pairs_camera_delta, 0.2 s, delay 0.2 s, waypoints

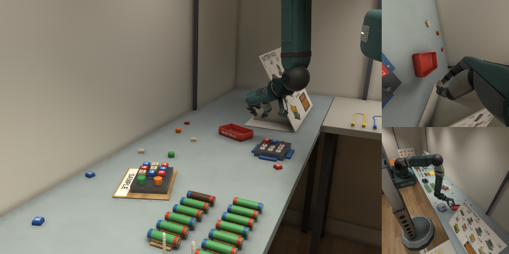R 230 -44 1225, 20 54 81, -88 -27 40, 5, tips 15 32 124, 16 59 125, 6 44 71. Base. Camera 426, 1 -95 -31

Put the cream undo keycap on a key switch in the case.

position x=+40 y=+32 z=-95 rotation rx=-0.5 ry=+0.4 rz=-1.4 grip=-5 thumb thumb_x=+1 thumb_y=+2 thumb_z=-1 index index_x=+0 index_y=-3 index_z=-1 middle middle_x=+0 middle_y=+0 middle_z=+0 | base forward=+0 left=+0 turn_left=+0.0
